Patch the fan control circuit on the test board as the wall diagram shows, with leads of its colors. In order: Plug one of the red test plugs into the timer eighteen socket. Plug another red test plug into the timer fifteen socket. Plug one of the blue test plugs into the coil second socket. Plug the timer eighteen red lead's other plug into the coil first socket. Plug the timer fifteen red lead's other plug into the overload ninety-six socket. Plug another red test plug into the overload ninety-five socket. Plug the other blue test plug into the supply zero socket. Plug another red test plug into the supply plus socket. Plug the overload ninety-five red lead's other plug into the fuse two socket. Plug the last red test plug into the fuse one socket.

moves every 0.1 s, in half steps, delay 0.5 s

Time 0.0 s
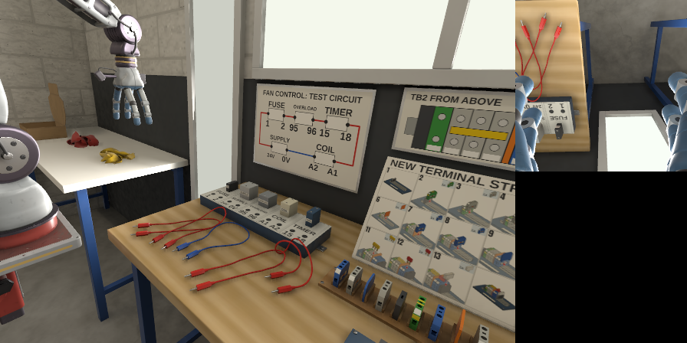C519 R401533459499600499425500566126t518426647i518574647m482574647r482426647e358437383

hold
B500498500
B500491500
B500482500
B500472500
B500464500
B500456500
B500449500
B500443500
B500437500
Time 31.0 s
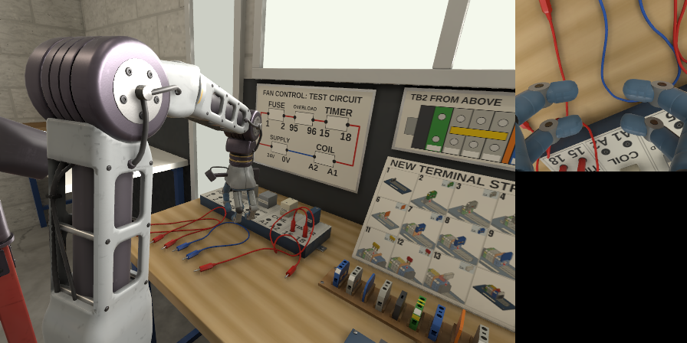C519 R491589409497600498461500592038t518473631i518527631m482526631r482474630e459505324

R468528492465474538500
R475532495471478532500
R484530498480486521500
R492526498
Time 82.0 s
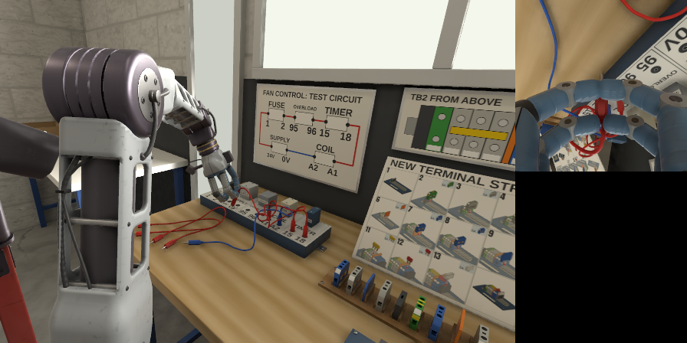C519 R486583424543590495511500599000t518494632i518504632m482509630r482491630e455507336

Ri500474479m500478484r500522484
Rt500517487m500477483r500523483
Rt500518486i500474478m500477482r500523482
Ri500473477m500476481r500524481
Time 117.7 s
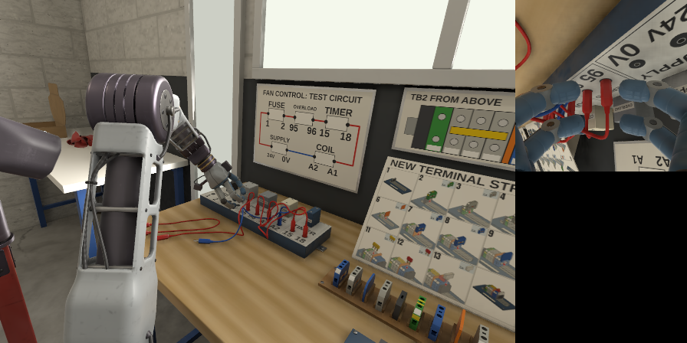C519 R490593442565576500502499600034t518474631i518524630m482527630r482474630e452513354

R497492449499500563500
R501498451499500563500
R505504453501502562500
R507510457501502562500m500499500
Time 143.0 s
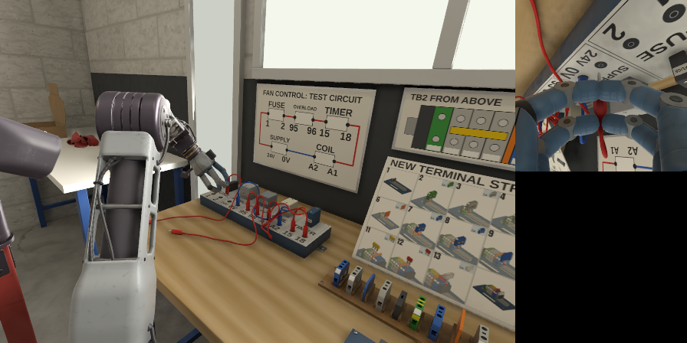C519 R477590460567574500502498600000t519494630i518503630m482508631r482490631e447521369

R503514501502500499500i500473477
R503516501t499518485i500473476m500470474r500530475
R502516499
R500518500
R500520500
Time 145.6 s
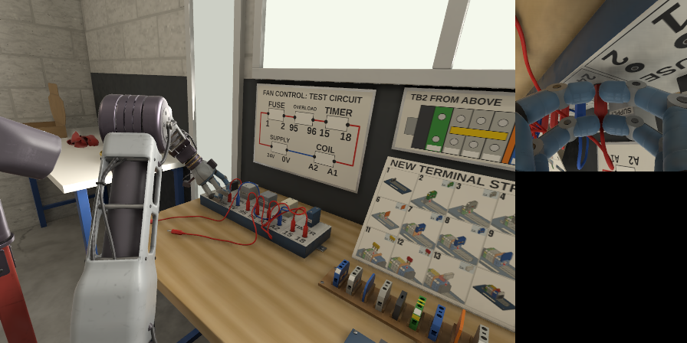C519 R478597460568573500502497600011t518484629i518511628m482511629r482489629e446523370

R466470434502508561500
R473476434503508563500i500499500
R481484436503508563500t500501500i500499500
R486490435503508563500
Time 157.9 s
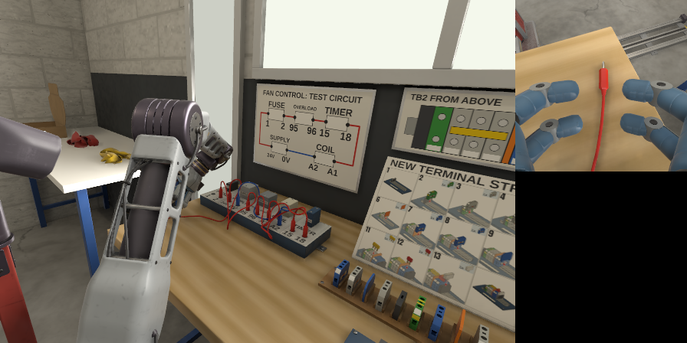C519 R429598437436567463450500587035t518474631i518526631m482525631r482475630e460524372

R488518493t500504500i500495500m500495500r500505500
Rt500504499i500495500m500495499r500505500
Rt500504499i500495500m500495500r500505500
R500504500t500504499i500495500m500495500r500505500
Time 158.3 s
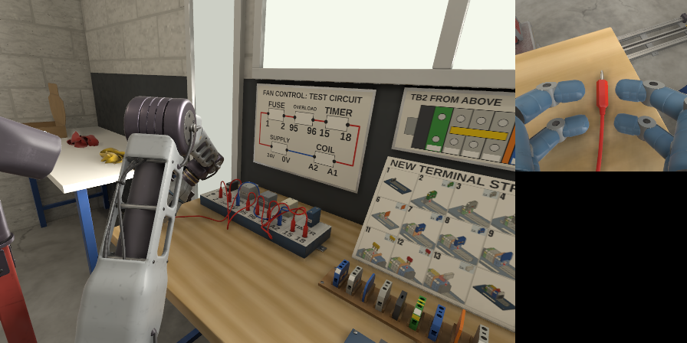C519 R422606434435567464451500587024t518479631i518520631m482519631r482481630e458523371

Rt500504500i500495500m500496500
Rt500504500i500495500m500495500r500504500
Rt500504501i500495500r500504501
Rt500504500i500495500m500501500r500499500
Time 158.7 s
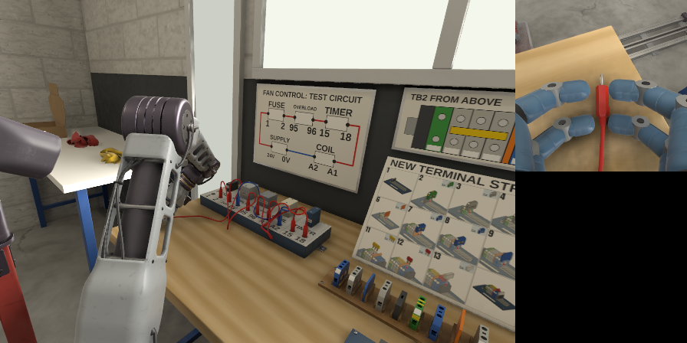C519 R419609433435567464452500588014t518484631i518514631m482513630r482486630e456523371

Rt500504500m500501500r500499500
Rt500505500i500498500
Rt500505500
Rt500501498i500496497m500498499r500502499
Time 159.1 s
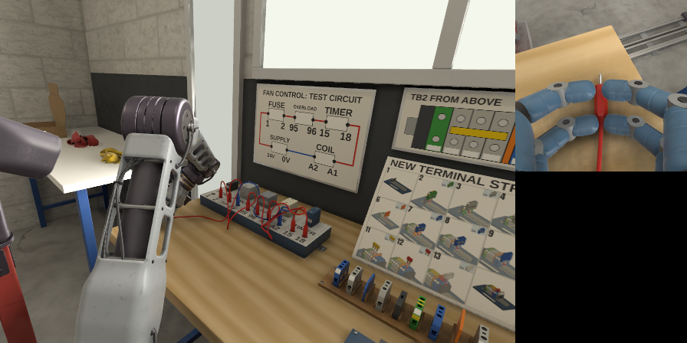C519 R419609433435567464452500588003t518489630i518508631m482509630r482490630e456523371

hold
Rt500501498i500494497m500496499r500504499
hold
Rt500503499
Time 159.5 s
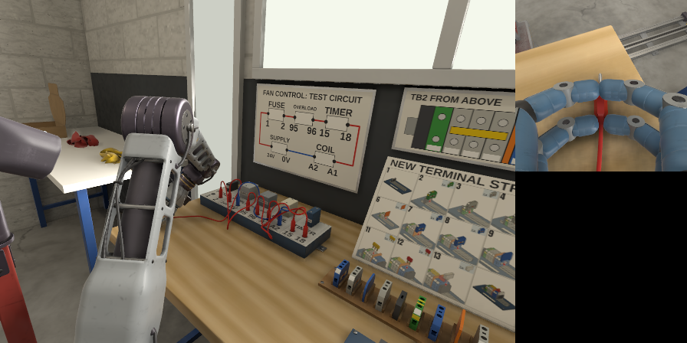C519 R419609433435567464452500588000t518493631i518506632m482510630r482489630e456523371

Rt500504498i500493497m500494498r500506498
R500500500t500505498i500493496r500506498
R500488500500500500500t500505497i500492495m500493497r500507497
R500470500502502499500i500492495r500508497
R504442502504508495500t500506496i500491494m500492495r500508495
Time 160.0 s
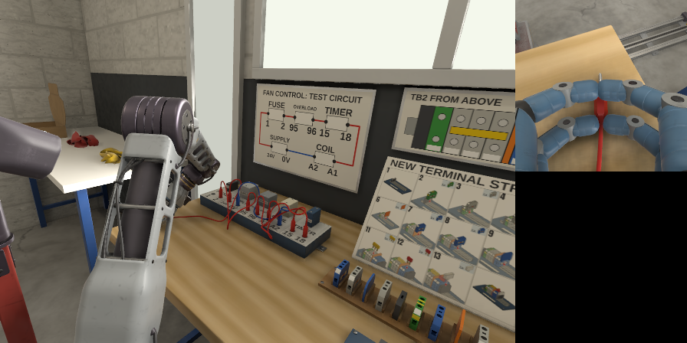C519 R419609433435567464452500588000t518492631i518504631m482509630r482490630e456523371

R508420504505516489500i500490494m500491495r500509495
R511416509509530477500t500507496i500489493m500490494r500510494
R513426513512544468500m500489494r500511494
R516442516512552463500t500508495i500488492m500488493r500511493
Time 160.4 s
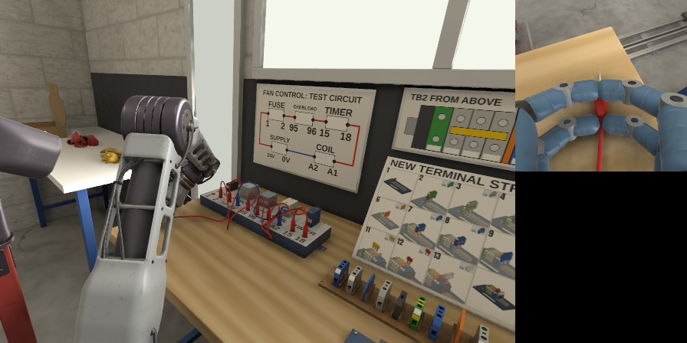C519 R419607433435567465452500588000t518492631i518504631m482509630r482490630e456523371

R517458518506554462500i500487492r500512493
R519470521503556462500t500509494i500486491m500487492r500513492
R523474523501556461500m500486491r500514491
R525478527497552459500t500510494i500485490m500485491r500515491
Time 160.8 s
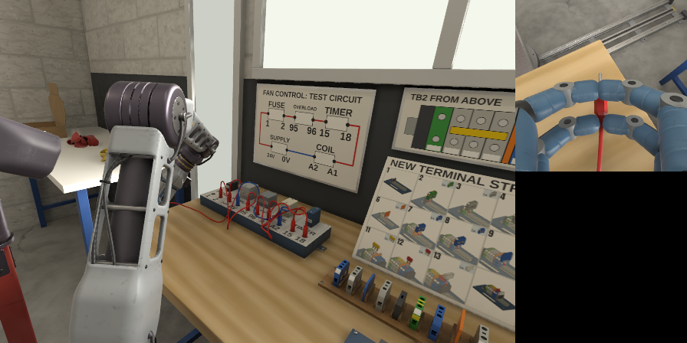C519 R421593434439576478466500594000t518493631i518504631m482509630r482491630e456517361

R527484530492548455500t500510493i500485489m500485490r500515490
R532488534488536450500t500511493i500484489m500484490r500516490
R538490539483520446500i500483488m500483489r500517489
R543496543483498442500t500511492m500482488r500518488
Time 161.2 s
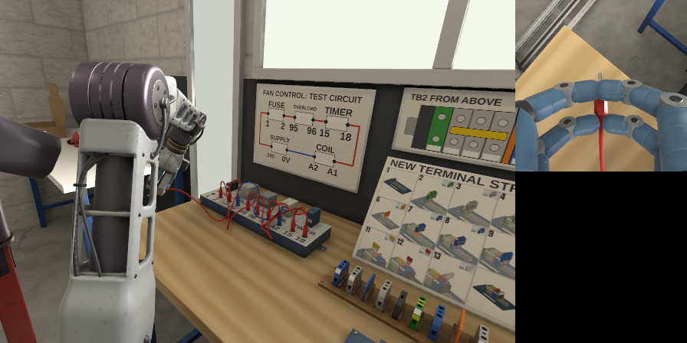C519 R425585439459591502505500600000t518493630i518503630m482509631r482490630e453510346

R546502544483482442500t500512492i500482487
R547506545486470442500t500512491i500481486m500481487r500519487
R550512550487466444500t500513491i500480485m500480486r500520486
R554520560489468445500
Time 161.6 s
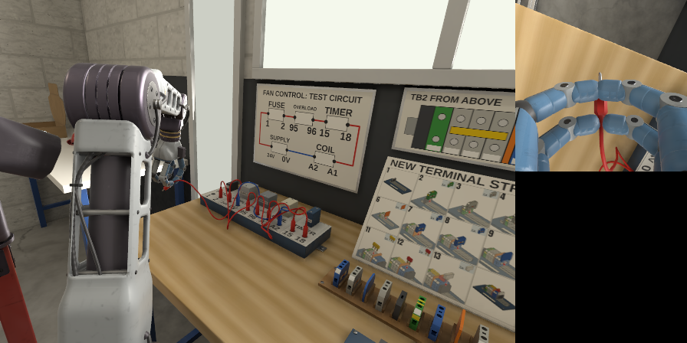C519 R433582445492600503534499594000t518493630i518503630m482509631r482490630e450511348

R560530568493472447500t500514490i500479484m500479485r500521485
R557536570496480455500m500478484r500522485
R552536567498488465500i500478483r500522484
R540532553499496481500t500515489i500477482m500477483r500523483
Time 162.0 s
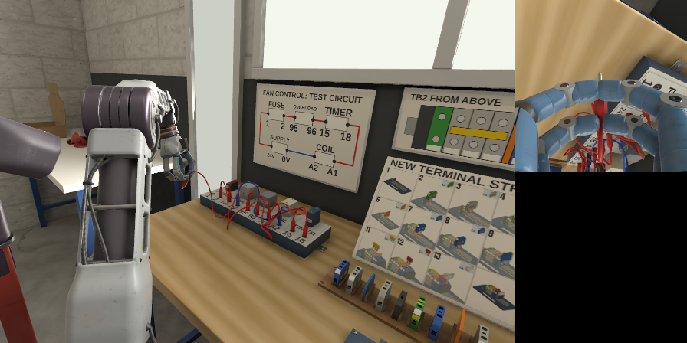C519 R443581453528596495524498597000t518493630i518503630m482509631r482490630e443519364

R525520534500498493500i500477481m500476482r500524482
R512510514t500516488i500476480m500476481
Rm500475481r500525481
R500500500t500517487i500475479m500474480r500525480
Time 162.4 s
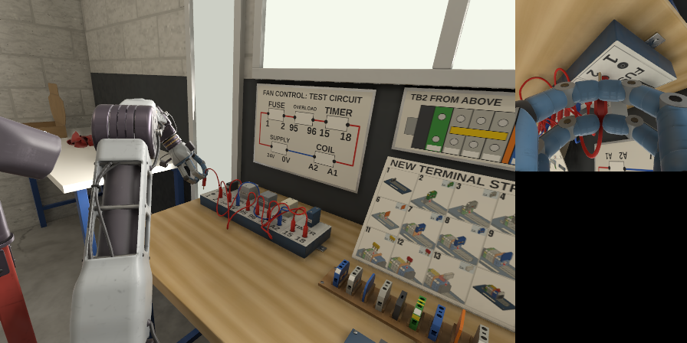C519 R456587468563578499503499600000t518493630i518503630m482509631r482490630e439528376

Rm500474479r500526480
R500502500t500518486i500474477m500473478r500527478
R500506500501500497500i500473477m500473477
R501512502501500494500t500518485i500473476m500472476r500528477
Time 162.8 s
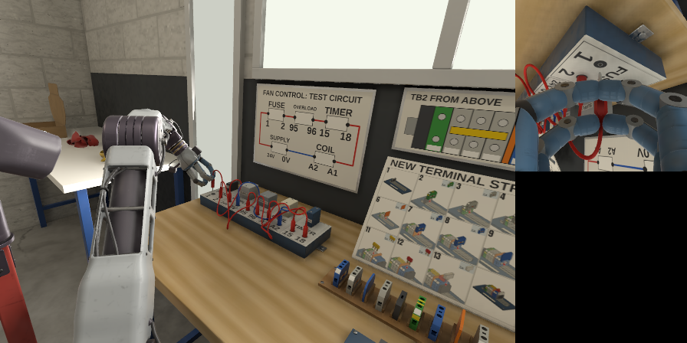C519 R461590474567574499502499600000t518494630i518503630m482509631r482490630e438534383

R501516502t500519485i500472475
R500516500m500471475r500529476
R500516500
R500520500i500471474
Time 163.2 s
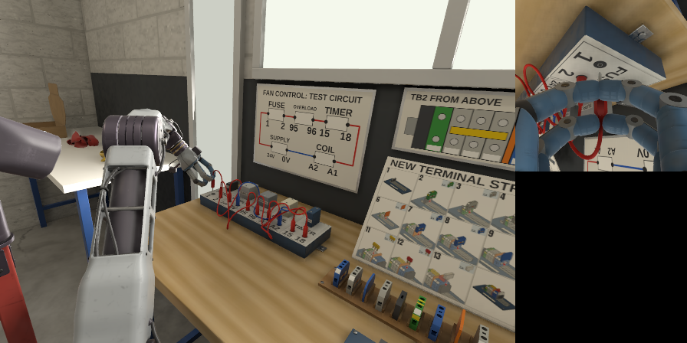C519 R461590474567574499502499600000t519494630i518503630m482509631r482490630e439534383

R500522500
R500526500
R503528501
R504530499
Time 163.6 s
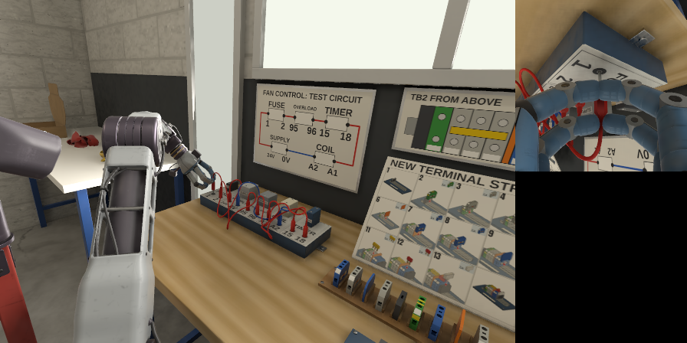C519 R461593475569572500502498600000t519494630i518503630m482509631r482490631e438534384

R504528499
R503518501m500471476r500529477
R500508500
R498498501
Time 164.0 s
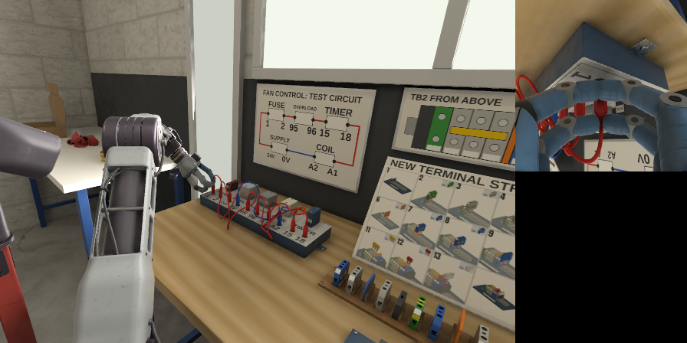C519 R461596475569572500502498600000t519494630i518503630m482509630r482490630e438535384

R500496500
Rm500471475r500529476
hold
hold
R498498501t500516487i500475478m500474478r500526479
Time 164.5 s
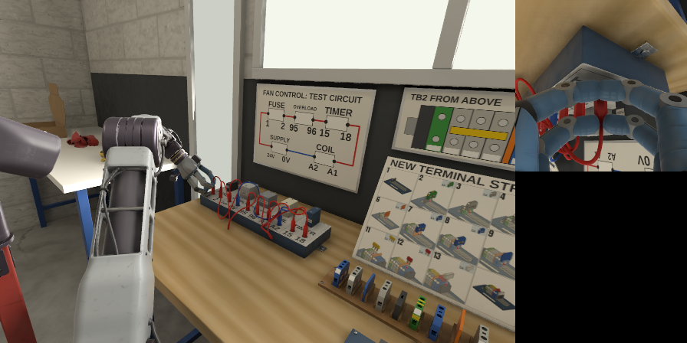C519 R462597475570572500502498600000t519494630i518503630m482509630r482490630e438535384

R496496501t500502496i500492491m500490490r500511491
R490492499t500486500i500515499m500510498r500491499
R482482498t500480502i500523501m500518500r500483500
R467470491499498503500i500522503m500520503r500480502
R453458481499496506500m500512502r500488502
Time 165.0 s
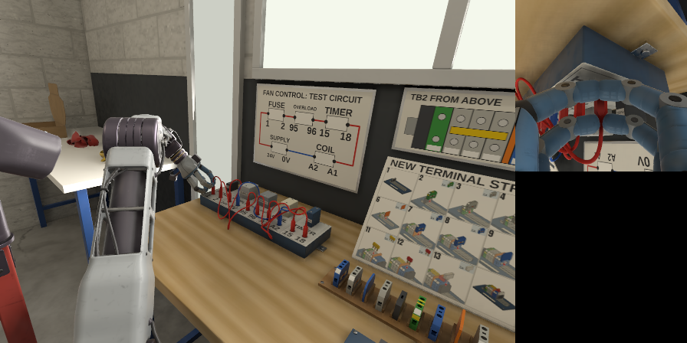C519 R461597475569572500502499600000t519494630i518503630m482509631r482491630e438535384

R447446468499492513500
R448442458501486519500m500501500
R457442447498484523500t500500499
R466446441497482524500
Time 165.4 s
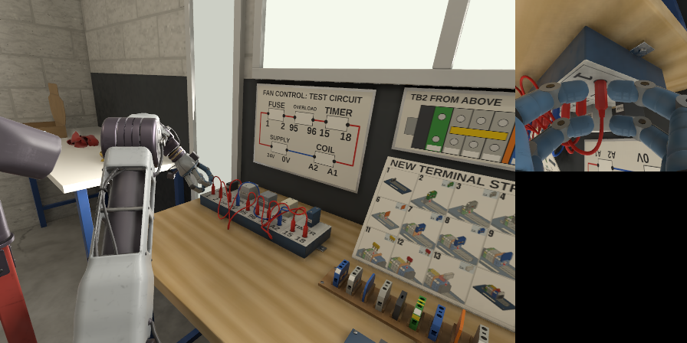C519 R459595474569572500502499600023t519478631i518518630m482519629r482481630e437535384

R473450438497482524500
R481450436495482525500
R489454433494484523500
R495454431494484523500
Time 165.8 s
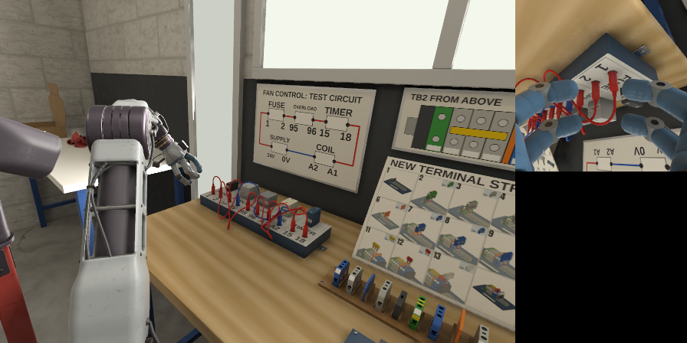C519 R448584468561579505494498600037t519473632i518526631m482527631r482473631e435528376

R503458428492482524500
R512460425492482524500
R523464422491484523500
R530468422492484520500
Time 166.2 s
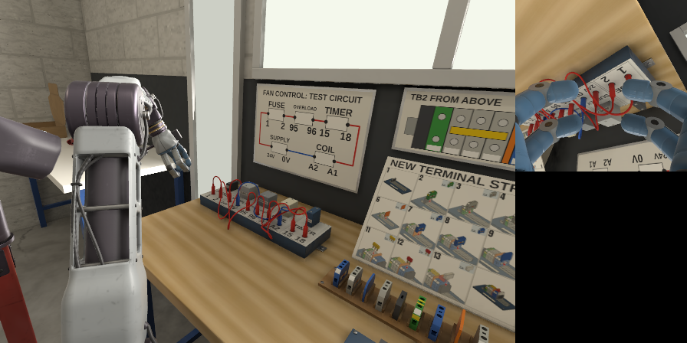C519 R443574455546588509482499598037t519473631i518526631m482527631r482473631e439517360

R537474430492486517500
R538480438494490513500
R531490456496494508500
R520494472
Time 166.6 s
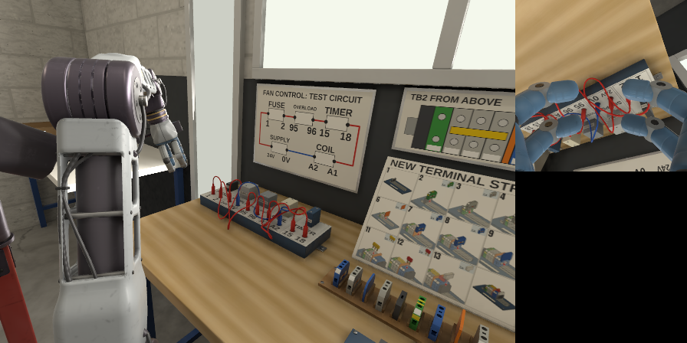C519 R443566439529595510469499595037t519473631i518526631m482527631r482473631e446510344

R509498489498500501500
R503500498498500501500
hold
hold
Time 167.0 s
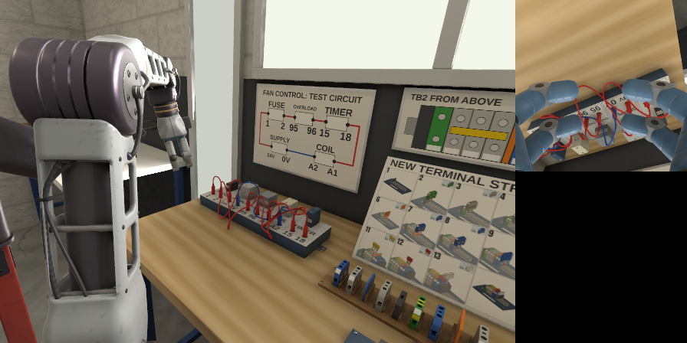C519 R450561425517598508461499592037t519473631i518526631m482527631r482473631e451506328

hold
hold
hold
hold
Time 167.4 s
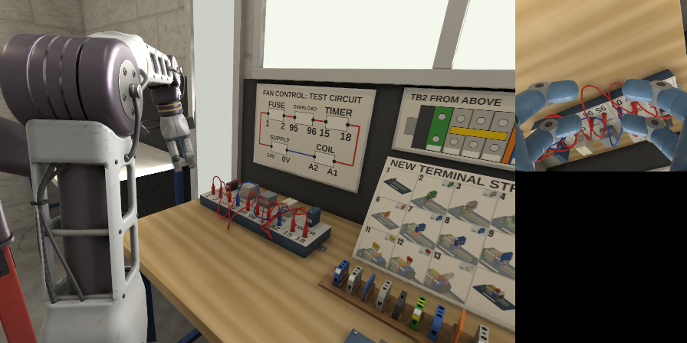C519 R452560423516599507460500592037t519473631i518526631m482527631r482473631e452505325

hold
hold
hold
hold
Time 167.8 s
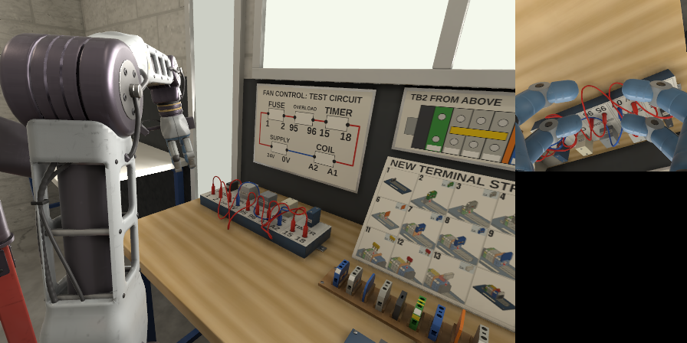C519 R452560423516599507460500592037t519473631i518526631m482527631r482473631e452505325

hold
hold
hold
hold
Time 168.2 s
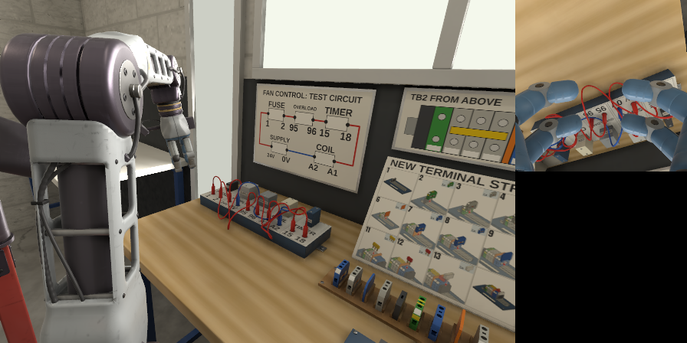C519 R452560423516598507460500592037t519473631i518526631m482527631r482473631e452505325

done
